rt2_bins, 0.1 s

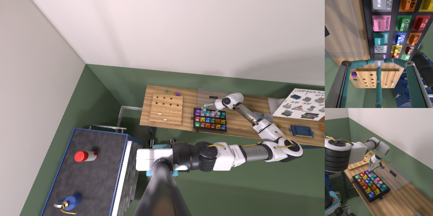R 398 -383 105, 6 45 -89, -80 56 23, 26, tips 0 -20 199, 19 12 199, -14 8 198. Base. Camera 30 -13 1112, 36 0 -93, -1 -100 -1

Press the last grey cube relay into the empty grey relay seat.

0 128 128 125 128 128 128 239 128 128 128 128 128 128 128 128 128 128 128 128
